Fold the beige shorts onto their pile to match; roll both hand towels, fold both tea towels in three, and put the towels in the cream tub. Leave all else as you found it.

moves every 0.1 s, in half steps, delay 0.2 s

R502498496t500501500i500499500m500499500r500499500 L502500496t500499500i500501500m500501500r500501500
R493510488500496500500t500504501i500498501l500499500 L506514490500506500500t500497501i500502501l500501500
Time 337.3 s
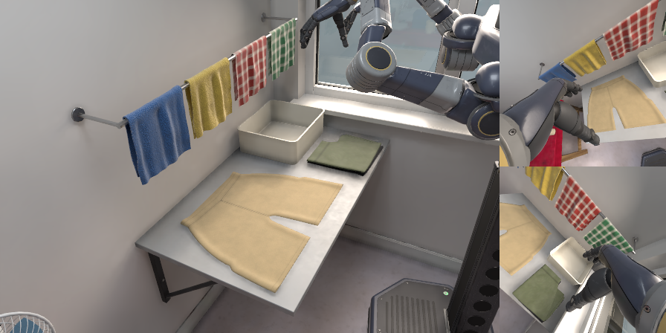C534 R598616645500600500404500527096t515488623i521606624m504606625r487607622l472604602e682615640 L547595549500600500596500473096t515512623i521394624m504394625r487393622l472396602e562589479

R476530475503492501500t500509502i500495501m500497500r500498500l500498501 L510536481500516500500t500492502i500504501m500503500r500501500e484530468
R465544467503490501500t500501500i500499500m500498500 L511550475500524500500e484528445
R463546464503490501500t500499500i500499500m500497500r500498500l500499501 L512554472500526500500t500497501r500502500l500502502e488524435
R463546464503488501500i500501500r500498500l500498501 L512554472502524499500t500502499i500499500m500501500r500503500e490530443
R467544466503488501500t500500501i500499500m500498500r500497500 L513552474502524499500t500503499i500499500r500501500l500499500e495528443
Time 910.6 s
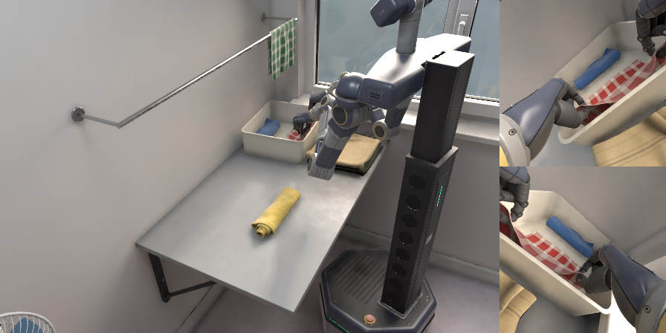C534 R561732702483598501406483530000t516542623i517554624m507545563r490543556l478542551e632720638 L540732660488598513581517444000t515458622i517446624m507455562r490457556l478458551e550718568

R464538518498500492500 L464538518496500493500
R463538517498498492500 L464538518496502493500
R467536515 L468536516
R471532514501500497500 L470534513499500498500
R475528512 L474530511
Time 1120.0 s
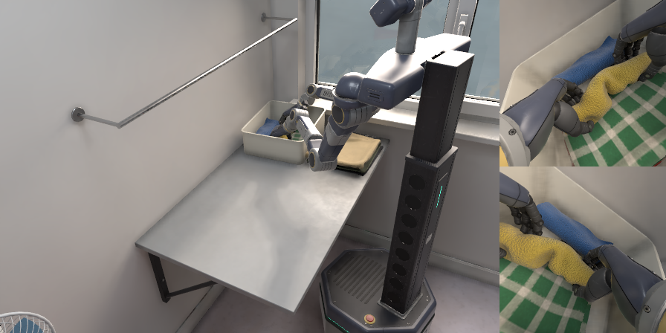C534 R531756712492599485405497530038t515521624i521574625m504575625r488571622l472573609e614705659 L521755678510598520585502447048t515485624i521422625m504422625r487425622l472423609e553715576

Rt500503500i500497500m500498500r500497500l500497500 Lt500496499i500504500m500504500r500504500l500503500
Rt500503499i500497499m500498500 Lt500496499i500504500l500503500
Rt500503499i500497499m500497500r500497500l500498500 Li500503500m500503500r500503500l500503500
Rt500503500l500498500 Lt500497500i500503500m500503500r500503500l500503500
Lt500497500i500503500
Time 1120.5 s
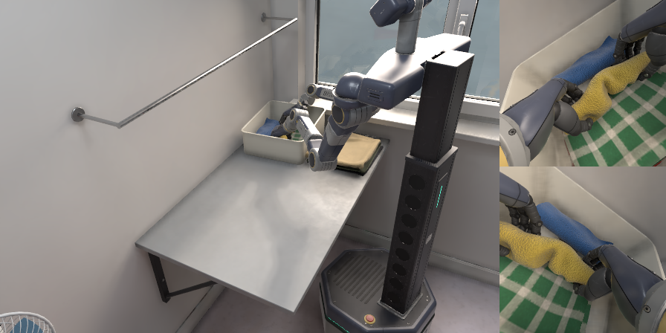C534 R531756712492599485405497530031t515525623i521570625m504571625r488567622l472569609e614705659 L521755678510598520585502447037t515479624i521428625m504427625r487430622l472428609e553715576

Ri500498500 Lt500496500i500503500m500502500r500503500l501502500
Rt500503500i500497500m500499500r500499500l500499500 Li500503500m500502500l501502500
Lt500496500i500503500m500503500r500503500l500503500
Rt500503499i500497500m500498500r500498500l500498500
Rt500503499i499497500m500498500r500498500 Lt500496500i500503500m500503500r500503500l500502500
Lt500495499i500504499r500503499l500502500
Rt500503500 Lm500503499r500503499l500502500
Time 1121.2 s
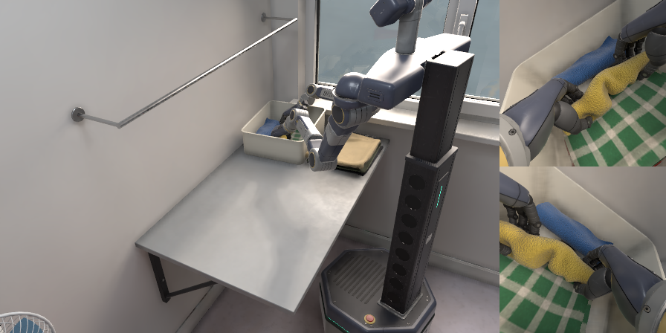C534 R531756712492599485405497530027t515527624i521569625m504569625r488565622l472566609e614705659 L521755678510598520585502447030t515476624i521431625m504431625r487434622l472433609e553715576

Ri500497500m500499500r500499500l500499500 Lt500495499i500503499r500503499l500502500
Rm500498500 Lm500502500
Rt500504499i500496499r500498500l501498500 Li500502500
Ri500496499m500498500
R502496499502498499500m500498500r500498500l500498500 L501496497501500502500m500502500l500501500
R502490499504496500500 L501490497499502503500i500503500r500502500
R504482500504496500500 L498484497498504504500t500495499
R507476500506496499500t500504500 L496476498498504504500m500502499l500501500
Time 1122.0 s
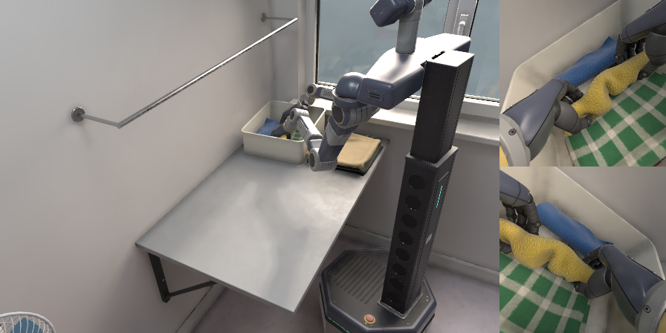C534 R532755713493599485404497529023t515528624i521567625m504566625r488562622l472563609e614705659 L521754678509598520585503447026t516475624i521434625m504434625r487437621l472436609e553715576

R506470503506496499500 L498472497498502504500i500503499r500502500
R507470505504496500500i500496499 L497472495496502505500l500501500
R507472505504496500500t500505499m500498500r500499500l500499500 L497474495495504503500m500502500
R506476503506496499500r500498500e506496510 L495476496497504502500
R506480503506496499500 L495480496498502504500
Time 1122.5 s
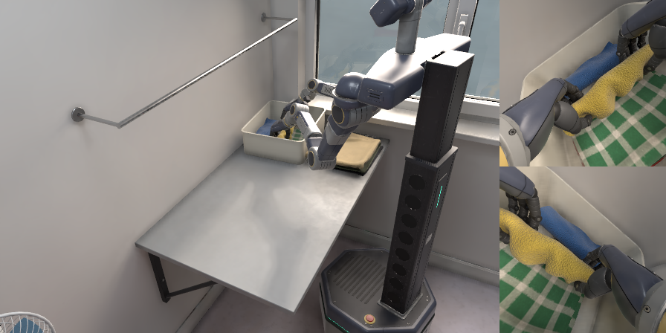C534 R533748714493599490403496525022t515529624i521566625m504565625r488561622l472563609e615705660 L520748677506598516583504444023t516473624i521436625m504435625r487439622l472438609e553715577

R507482505506494499500i500496500 L496484493498502504500t499495500
R507486505508494498500l501499500 L496488493498504504500
R507486505508496498500m500498499 L494488494498504504500r501502500l500501500
R507488505506496499500t500505499i500496499r500499500l500499500 L495488496498504504500t499497499m500502500r501503500l500502500
R507488505506494499500t500504499l500499500 L495490496498502504500i500502500
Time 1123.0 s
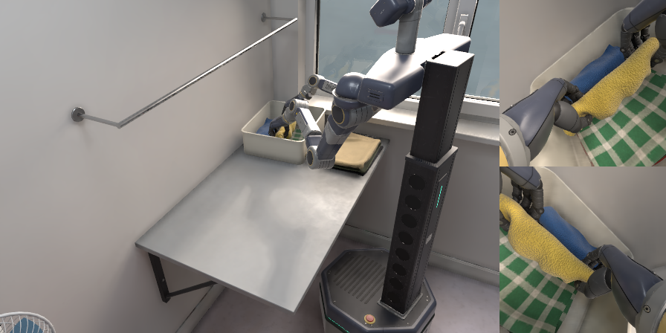C534 R535744716495600497402496520019t515531624i521565626m504564625r488559622l472561609e617705661 L518744676504599513581505441022t516473624i521436625m504436625r487439622l472438609e552714578

R507490505506494499500 L494490494498502504500t499498500
R507492505507494500500t500501500 L494490494498504504500t499498500
R507492505507494500500 L495494496498504504500
R507494505508494498500r500499500 L497496495498504504500r500502499l500501500
R505496501t500499500 L497496495
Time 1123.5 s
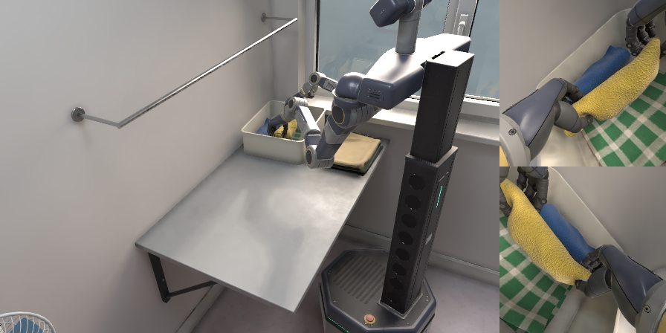C534 R537742718496600503401496514013t516534623i521562625m504563624r488559622l472560609e618705662 L517741676501599511579506439023t516474625i521436625m504436626r488441622l472440609e551714578

Rt499496501i500502501m500501501r500506500l500506500
R501500497
Rt500497501
hold
hold
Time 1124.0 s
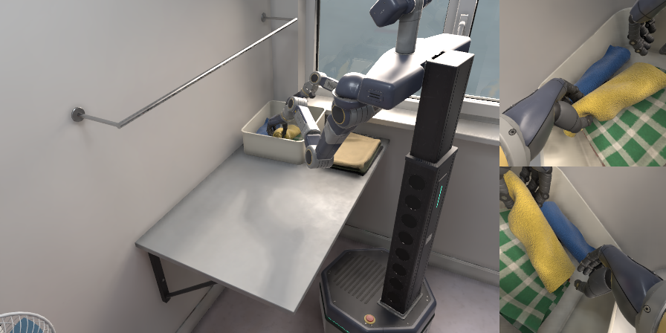C534 R538741719497600505401496512018t515530624i521563626m504564625r488563622l472565609e618705662 L516741675499600510578507438023t516474625i521436625m504437626r488442622l472441609e550714578

hold
R498498492498502501500t500496500i500504500m500504500r500504500l500504500
R496500489t500488500i500513500m500513500r500510500l500512500
R495502487497502502500t500480500i500520500m500518500r500517500l499520500
R495500487496504500500t500475500i500525500m500522500r500523500l499521499
R497500488496504500500t500474500i500526500m500524500r500522501l500520495
R497502488497502502500i500519499m500521500r500519499l501514495
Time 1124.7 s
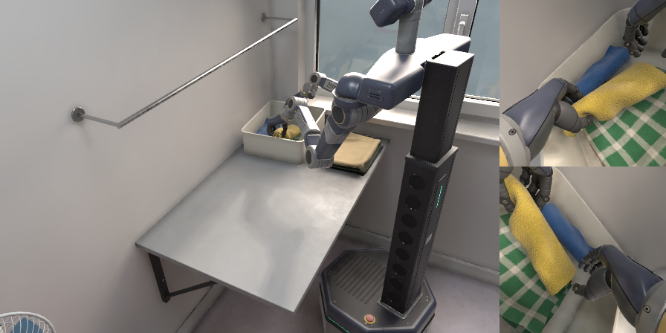C534 R537742717496600503401496513042t515519625i521575626m504575626r488574622l472578610e618705661 L516741675499600510578507438023t516474625i521436625m504437626r488442622l472441609e550714578

R496502489497502502500t500489499r500513499l501508496
R496500489496504500500r500508499l500507497
R497500490496504500500
R497500490496502500500
R497500490497502502500
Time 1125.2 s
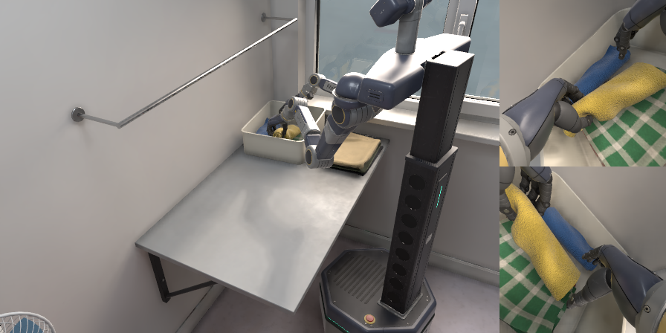C534 R535742715495600499402496517095t515492624i521600626m504603626r488602622l472599605e618706660 L516741675499600510578507438023t516474625i521436625m504437626r488442622l472441609e550714578

R497500490497502502500
R498500492496504500500
R499498494496504500500
R499498494497502502500
R499500494497502502500
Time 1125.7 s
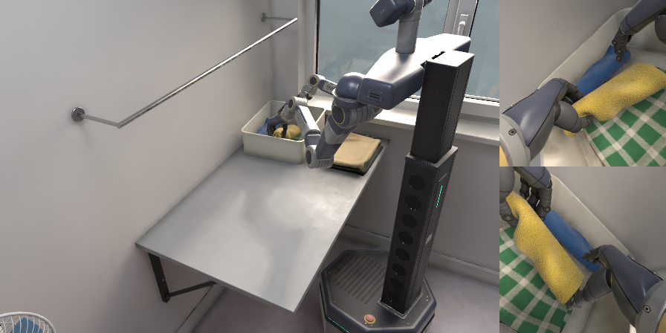C534 R534743713495600495402496520095t515491624i521600626m504603626r488604622l472602603e618706659 L516741675499600510578507438023t516474625i521436625m504437626r488442622l472441609e550714578

R499500494497504502500
R499500494496504500500
R500500496496502500500
R500498496497502502500
R500498496497504502500
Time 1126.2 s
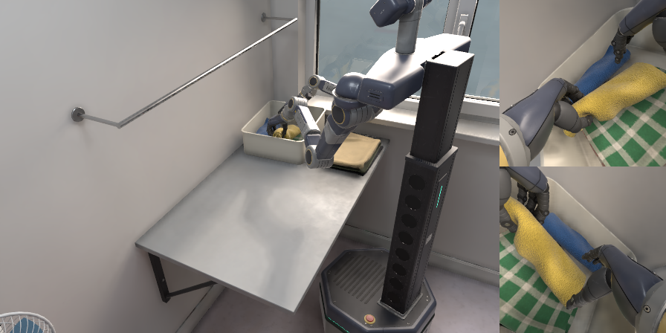C534 R534743711493599491403495523095t515491624i521600626m504603626r488604622l472602603e617707659 L516741675499600510578507438023t516474625i521436625m504437626r488442622l472441609e550714578

R501498497496504500500
R501498497496502500500
R501498497497502502500
hold
hold
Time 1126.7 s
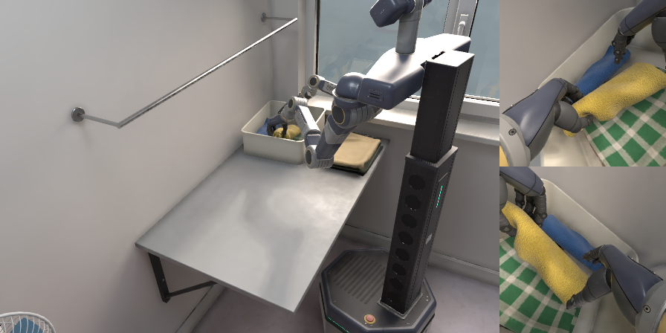C534 R533743711492599487403496526095t515491624i521600626m504603626r488604622l472602603e617706659 L516741675499600510578507438023t516474625i521436625m504437626r488442622l472441609e550714578

R501500497500502500500
R501502497
R501508497499500498500
R500512496499502498500
R499516494
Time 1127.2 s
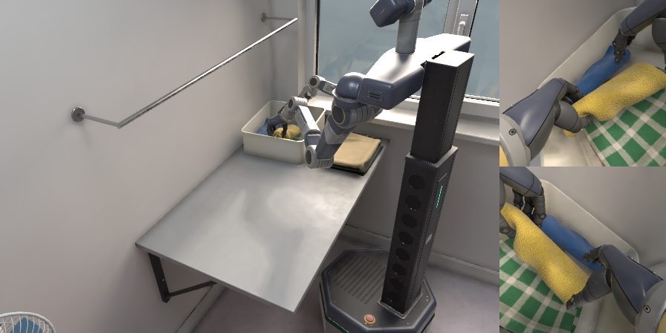C534 R533744711491599487404495527095t515491624i521600626m504603626r488604622l472602603e617707659 L516741675499600510578507438023t516474625i521436625m504437626r488442622l472441609e550714578

R499520494
R500524496497502499500
R499528494
R499532494
R499532494500502500500
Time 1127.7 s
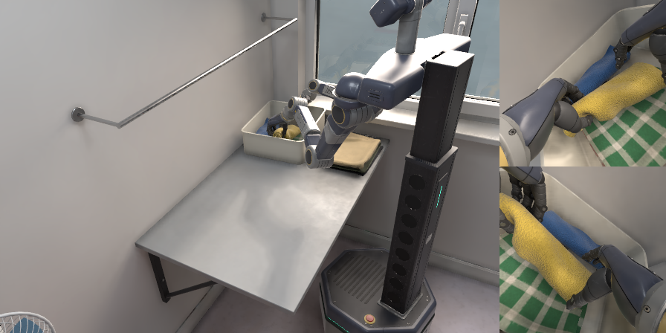C534 R533749710492599485404497529095t515491624i521600626m504603626r488604622l472602603e617707658 L516741675499600510578507438023t516474625i521436625m504437626r488442622l472441609e550714578

R500518496
hold
R501498497
hold
Rt500502500i500501499m500498499r500498500l500499500
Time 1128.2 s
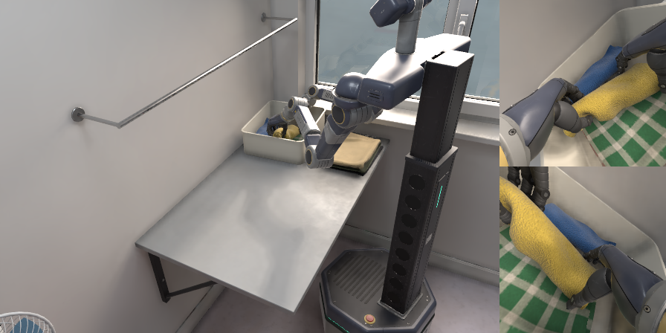C534 R533756709492598485405497530095t515491624i521600626m504603626r488604622l472602603e617708657 L516741675499600510578507438023t516474625i521436625m504437626r488442622l472441609e550714578

Rt500505501i500502499m500500499r500495500l500496502
R501500497t500510502i499500500m500499500
R502502499t500514502i500498500m500497500r500496500l500497502
Rm500497501
hold
R499498498t500504500i500502499m500498500r500498500l500498501
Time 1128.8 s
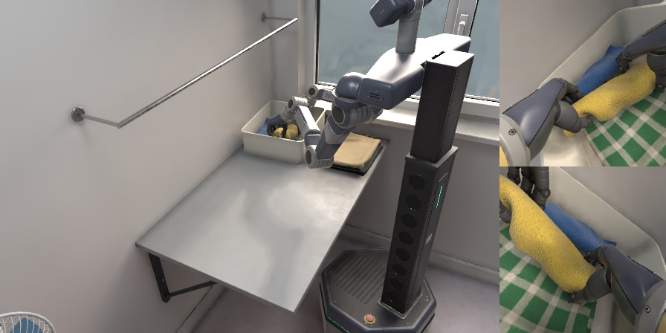C534 R533756709492599485405497530080t515503626i521595627m504600625r488598622l472598605e617708657 L516741675499600510578507438023t516474625i521436625m504437626r488442622l472441609e550714578

Ri500503499
Ri500503499
Rt500502500i500503499m500499500r500499500
Ri500503499r500499500l500499500
Rm500498500r500498500
hold
Ri500504498
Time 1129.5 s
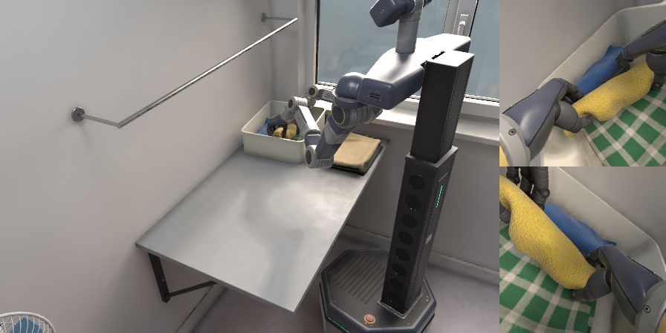C534 R532756709492599485405497530070t515508626i521590628m504597625r488596621l472596607e617708657 L516741675499600510578507438023t516474625i521436625m504437626r488442622l472441609e550714578

Rt500500499i500504498
Rt500499499i500505498l500500501
Ri500505498r500499500
Ri500503498m500499500r500498500l501498501
Rt500501500i500503498m500498500r500497500l501497501
Rt500501500i501503498
hold
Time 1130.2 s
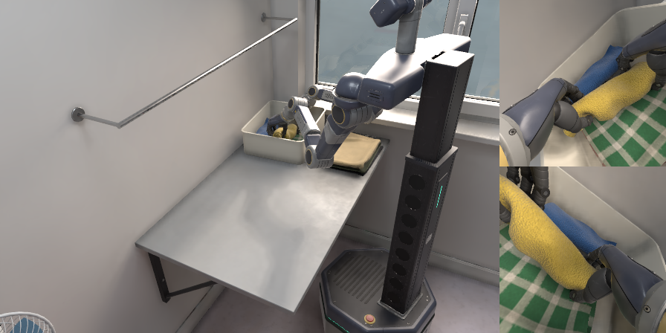C534 R532756709492599485405497530070t515508625i520589628m504596625r488593621l472595607e617708657 L516741675499600510578507438023t516474625i521436625m504437626r488442622l472441609e550714578

Ri500501498
Rt500502500i500500499m500498500r500498500l500499501
Ri500498499r500497500l500498501
Rt500503500m500497500
Ri500498500r500497500l500497501
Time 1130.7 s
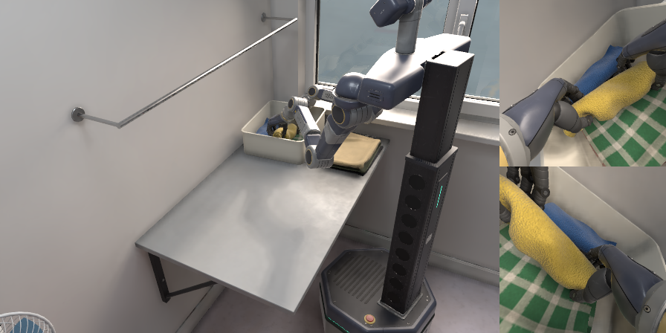C534 R532756709492599485405497530069t515508625i521591626m504594625r488591621l473592608e617708657 L516741675499600510578507438023t516474625i521436625m504437626r488442622l472441609e550714578

Rt500503499i500498500m500497500l500497501
Rt500503499i500497500m500497500r500497500l500497500
Rt500504500i500497500m500497500r499497500l500497500
Rt500504500i500496500m500496500r499496500l500497500
Rt500504500i500496500m500496500r500496500l500497500
Rt500504500i500496500m500496500r500496500l500497500
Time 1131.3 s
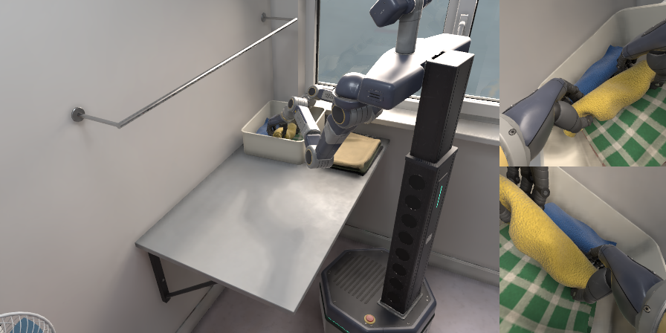C534 R532756709492599485405497530060t516513624i521587626m504588625r488585621l473586609e617708657 L516741675499600510578507438023t516474625i521436625m504437626r488442622l472441609e550714578

Rt500505500i500496500m500496500r500496500l500496500
Rt500505499i500496499m500496499r500496500l500496500
Rt500505499i500496500m500496500r500496500l500496500
Rt500505499i500496500m500496500r500495500l500496500
Rm500496500l500497500
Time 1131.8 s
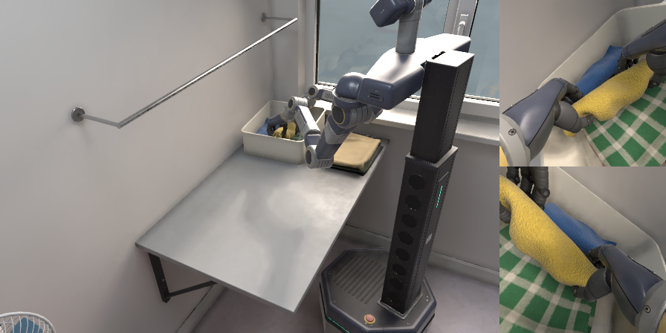C534 R532756709492599485405497530047t516519625i521580626m504582625r487580621l473581609e617708657 L516741675499600510578507438023t516474625i521436625m504437626r488442622l472441609e550714578

Rt499504500i500497500m500496500r500496500l500497500
Rt499504500i500497500r500496500l500497500
Ri500496500m500497500l500497500
Rt500504499i500496499m500497500r500496500l500497500
Rt500504499i500496499m500497500l500497500
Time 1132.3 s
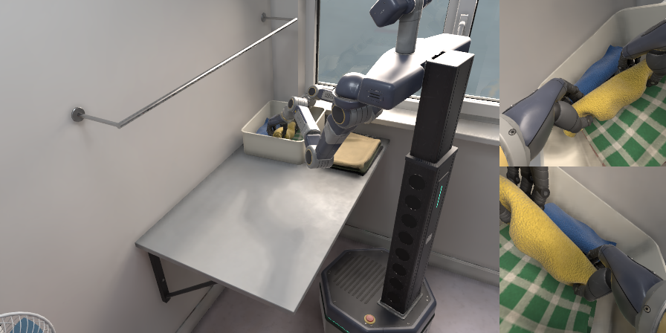C534 R532756709492599485405497530037t515524624i521576626m504577625r487574622l473575609e617708657 L516741675499600510578507438023t516474625i521436625m504437626r488442622l472441609e550714578

Rm500497500r500497500l500497500
Rt500503500
Rt500503500i500498500r500498500
Rt500504500m500499500r500498500l500499500
Ri500497500m500498500r500498500l500498500
Rt500504499r500497500
Rt500504499i500497500m500498500l500498500
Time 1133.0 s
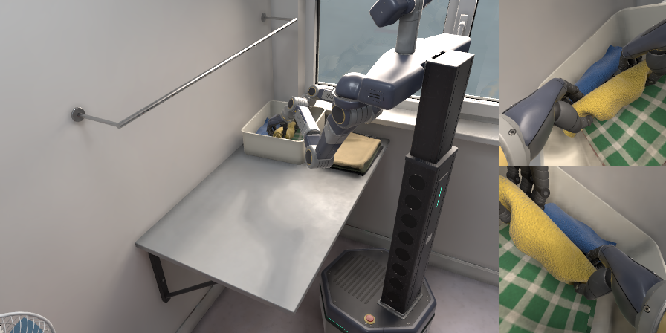C534 R532756709492599485405497530028t515528624i521571625m505572625r488569622l472570609e617708657 L516741675499600510578507438023t516475625i521436625m504437626r488442622l472441609e550714578

Rm500498500
Rr500498500
Rt500504500i500497500l500499500
Rm500498499
Rr500499500l500498500
Rt501505499i500497499m500497500r500498500l500498500
Ri500496499
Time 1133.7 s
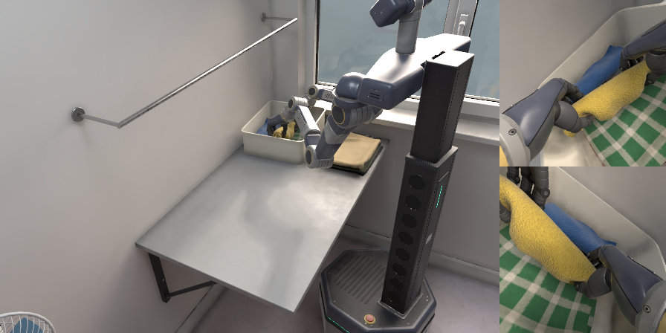C534 R532756709492599485405497530024t515530624i521569625m505569625r488565621l472567609e617708657 L516741675499600510578507438023t516475625i521436625m504437626r488442622l472441609e550714578

hold
Rt501505499r500499500l500499500
hold
Rr500499500
Rt500506499
hold
Rm499498500r500499500l500499500
Ri500496500
Rm500497499r500498500
Rt501505498l501499500
Rt501506498i500496499m500497499r500498500
hold
Rt501506499l500499500
hold
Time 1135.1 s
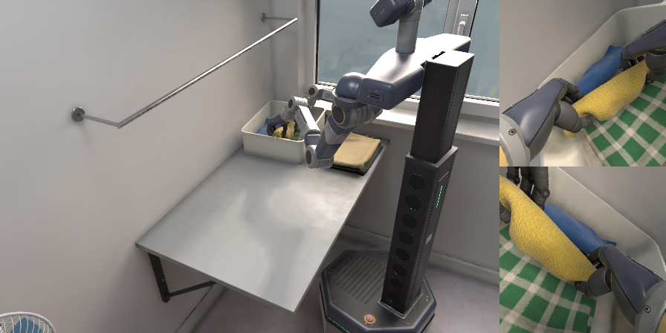C534 R532756709492599485405497530019t515532624i521566625m504566625r488561622l473563609e617708657 L516741675499600510578507438023t516475625i521436625m504437626r488442622l472441609e550714578

hold
R502496496
R501494497
R502494499
R502490499500498500500
R503484501503496501500
R502480503504494500500 L502500499503500501500
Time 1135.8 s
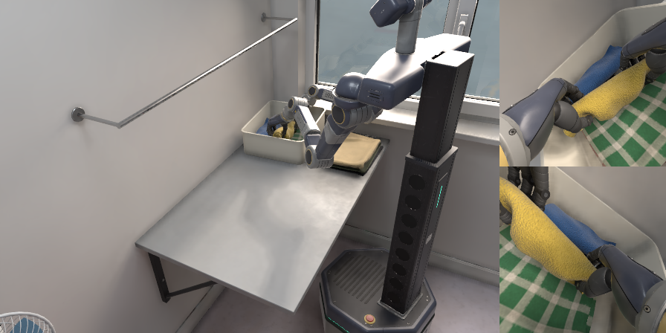C534 R533755709492599485405497530018t515533624i521566625m504566625r488561622l473563609e617708657 L516741675499600510578507438023t516475625i521436625m504437626r488442622l472441609e550714578

R505478504504494500500 L502500499504500500500
R507474508505496501500 L502500499503500498500
R507476508505494501500 L502500499503500498500
R506480506506494499500
R504480507506496499500 L500500500
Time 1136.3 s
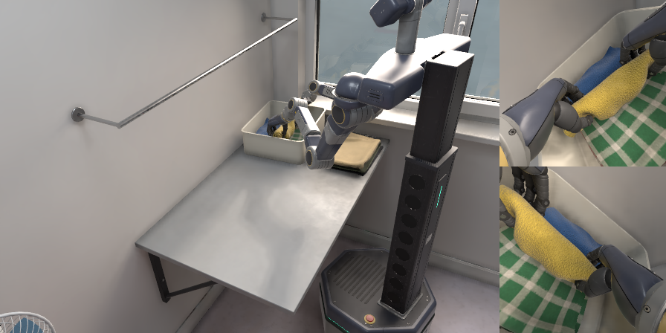C534 R534750711492599489403495525018t515533624i521566625m504565625r488561622l473563609e617707658 L516741676500599512578507438023t516474625i521436625m504437626r488442622l472441609e551714578

R505480509506494499500 L500500500502502499500
R507482508506494499500 L502500499
R506484506507494500500 L502500499
R506486506507494500500 L503500501
R507486508507496500500 L501500502502502499500
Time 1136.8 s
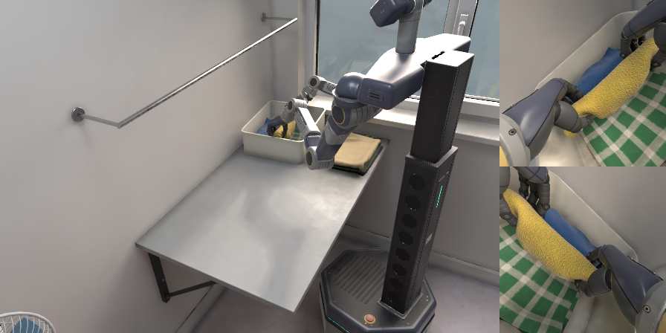C534 R535745714494600494402495519017t515533624i521566625m504565625r488561622l473563609e617706660 L517742676501599513577508437023t516474625i521436625m504437626r488442622l472441609e551714577

R505488509506496499500i500496499 L501500502
R506492506504496500500
L501500497
hold
hold
